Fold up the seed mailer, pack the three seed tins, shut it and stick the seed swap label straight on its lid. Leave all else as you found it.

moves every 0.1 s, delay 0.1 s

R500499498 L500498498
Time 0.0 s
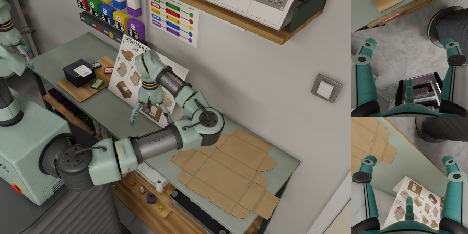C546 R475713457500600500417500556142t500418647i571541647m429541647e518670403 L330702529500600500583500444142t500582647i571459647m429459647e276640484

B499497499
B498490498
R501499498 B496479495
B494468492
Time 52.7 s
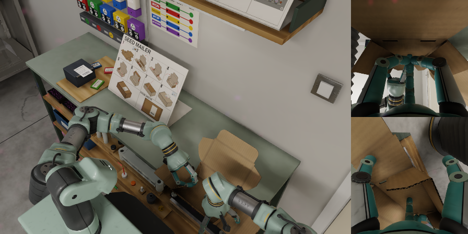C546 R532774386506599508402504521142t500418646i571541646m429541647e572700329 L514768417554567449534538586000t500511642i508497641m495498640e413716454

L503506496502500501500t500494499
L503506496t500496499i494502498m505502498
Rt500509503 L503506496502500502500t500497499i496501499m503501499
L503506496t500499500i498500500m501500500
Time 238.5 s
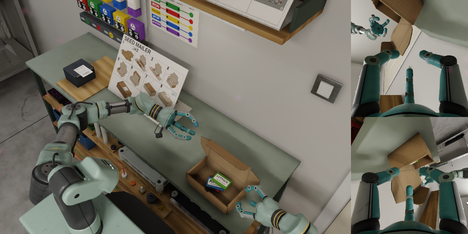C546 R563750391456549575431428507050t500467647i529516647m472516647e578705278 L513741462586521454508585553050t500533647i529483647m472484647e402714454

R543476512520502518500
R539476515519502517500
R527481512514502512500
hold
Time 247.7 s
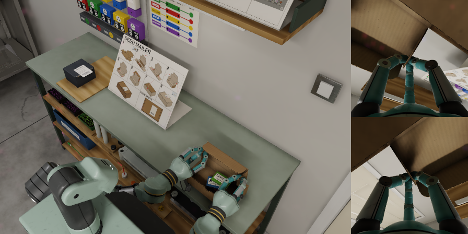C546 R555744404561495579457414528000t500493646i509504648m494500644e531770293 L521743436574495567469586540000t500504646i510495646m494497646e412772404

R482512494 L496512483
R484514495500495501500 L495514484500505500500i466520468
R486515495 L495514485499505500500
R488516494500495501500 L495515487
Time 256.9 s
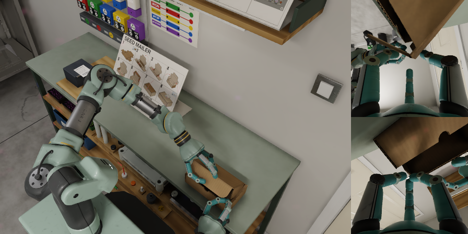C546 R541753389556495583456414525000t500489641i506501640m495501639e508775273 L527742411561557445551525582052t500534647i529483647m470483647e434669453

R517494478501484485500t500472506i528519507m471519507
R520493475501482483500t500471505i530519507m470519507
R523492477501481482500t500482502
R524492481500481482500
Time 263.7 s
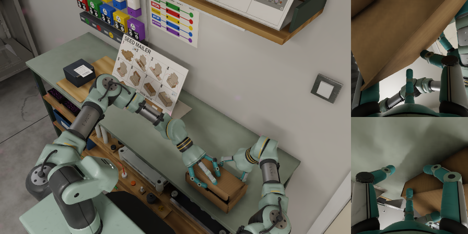C546 R553766435466589531437503422069t500457647i537521646m463521647e560710348 L530752412561557445564505577054t500535647i532482648m470483647e435680455

Lt500499500
Li496506498
Ri501502501 L500502499497498503500i496506498
L499501499492494507500i495506498
L498499499488490511500t500498500
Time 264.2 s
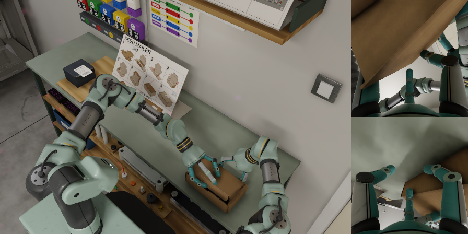C546 R553766435466589531437503422070t500457647i538522647m463521647e560710348 L530752412561557445563508577054t500535647i531483647m470483647e435680454

L498498500485488514500i494505498
L497498500485487515500
L498500498485487515500
L498501497485486515500t500497500i494505498
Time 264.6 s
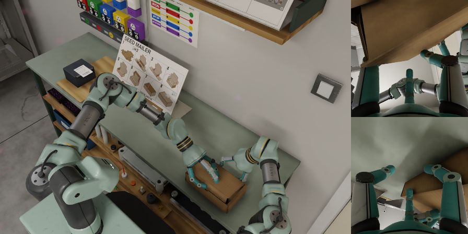C546 R553766435466589531437503422070t500457647i538522647m463521647e560710347 L530752412560557444550528582053t500535647i530484646m470483647e436678454

Ri499500499 L499502496485486515500t500497499i494505498
L499503495485486515500t500497499
R499498498i500499500 L500503495485486514500i496503499
Ri500499500 L500504495485486514500i500499501
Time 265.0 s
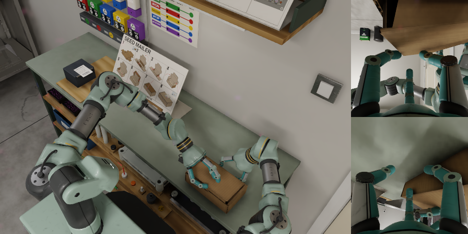C546 R553766435466589531437503422070t500457647i537522646m463521647e560711347 L530752411560557444534545583047t500532646i526487645m470483647e438677453

L501504495485486514500i503496502
L501504496488489512500t500501501i504496502
L500505496492493508500t500503501i503497501
L500505498t500504501
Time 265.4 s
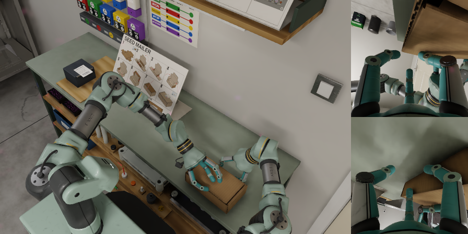C546 R553766435466589531437503422070t500457647i537522647m463521647e560711347 L530754410560557444515561578048t500530646i528484647m470483647e439676453

Lt500505501
R501492498 L499496499
R504479497 L499483498t500506502
R508467496e503485502 L499471499t500507502
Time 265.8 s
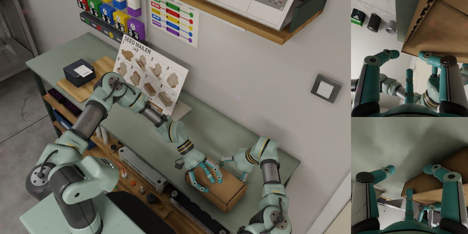C546 R553764435466589531437503422070t500457647i537522647m463521647e561710347 L530754410560557444512563577051t500533647i529483647m470483647e440676452

R510459495 L500462499t500503501
R510457495 L499466499t500499500
R510457495 L500477498t500498499
R508463496 Lt500498499
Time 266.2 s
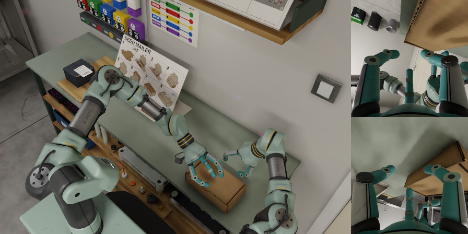C546 R557751434466589531437503422070t500457647i537522647m463521647e563703346 L530743410560557444512563577052t500535647i529483647m470483647e439667451

R505476497 L500496499
hold
hold
hold
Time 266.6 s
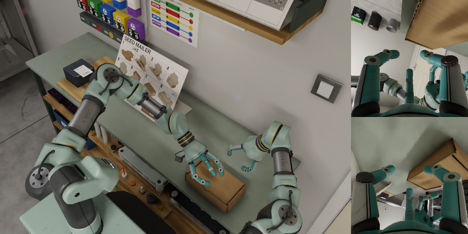C546 R558746433466589531437503422070t500457647i537522647m463521647e564699346 L530743410560557444512563577052t500534647i529483647m470483647e439666451

R497497492504494497500t500504500i496498500m504498500 L496497506498492500500t500496500i496502500m504502500
R496495486508488495500t500512500i490494500m511494500 L494496512495485500500t500490500i495503500m505503500
R495494481511483493500t500512500i490494500 L492495518493479499500t500495500i495503500m505503500
R494493480512481493500t500513500i490494500m511494500 L492494519492478499500t500495500i495503500m505503500
R494492480513481492500t500513500i490494500m511494500 L492494520491477498500t500499500i498501499m502501499
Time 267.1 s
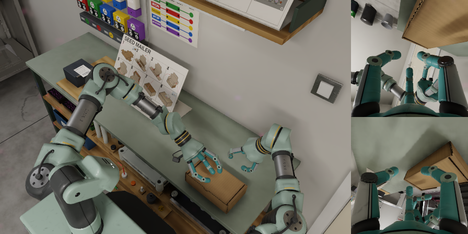C546 R558745431467588533445510417051t500467647i530517647m471517647e567700341 L529742413566555449503566575040t500527647i525486647m475485647e433668453

R495493480513480492500t500513500i490494500m511494500 L492495521491477497500t500492497i490506496m510506496
R495493480513481492500t500506500i489494500m505497500 L492496521491477496500t500498500i498501500m502501500
R495493480512480492500t500505500i495497500m505497500 L492495520491478496500t500494498i492505497m508505497
R495493480512481492500i496497500m504498500 L492495520490478495500t500503501i502499501m498499501
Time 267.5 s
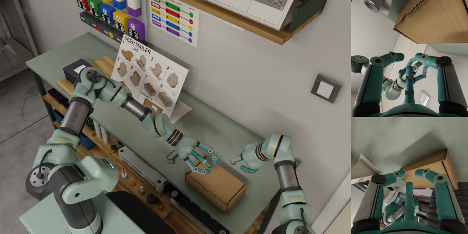C546 R556743425467586538465527410024t500481647i518511647m482510647e571702332 L527740420579549463487573567026t500522645i518490645m481489645e421676457

R495493479512480492500t500507497i494497496m508495496 L492494520490478495500t500502501i503498501m498499501
R495493479512481492500t500501499i499499499m502499499 L492495520490478494500
R495493479512481492500t500499500i500500501 L492494520490478494500
R495492480513481491500i501501502 L492495520490478493500
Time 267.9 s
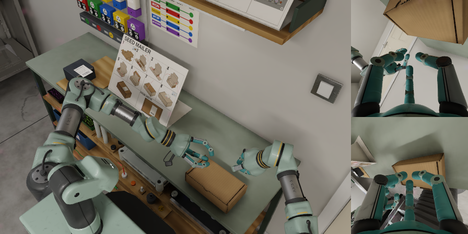C546 R555741419466584543488541410012t500486645i512507645m488507645e575703324 L525739427588541478476580554030t500524646i520489646m480489646e410689458

R495493480513481491500t500499501 L492495520490478493500
R495493480513481491500 L493495521491479492500
R495493480512481491500 L493495520491479492500
R495493480512481491500 L493495521491479491500
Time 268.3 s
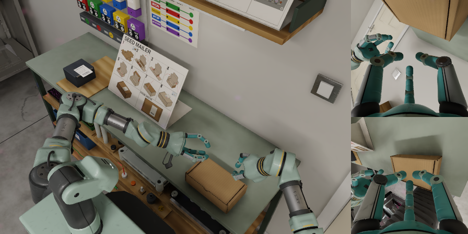C546 R553739412465581548514555418016t500484647i514508647m487508646e577705314 L523737436595532498471588537031t500524646i521488646m480489646e400707456

R495492480512481491500 L493495520490479490500
R495493480512481491500 L493495520491479490500
R495493481511482491500 L493494519491479489500
R496495486508487493500 L494494519491479489500
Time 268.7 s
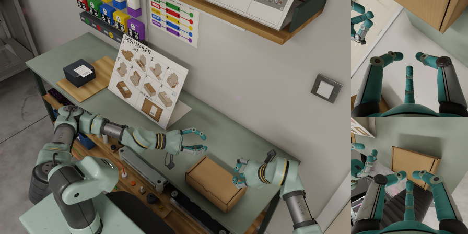C546 R552737407463578551533562429016t500484647i514508647m487508646e578705308 L521736442596525515473594522031t500524646i521488646m480489646e397717453

R498497492505492496500 L494495520492479488500
L494495520492480488500
L493495520493480487500
L493495520493480487500
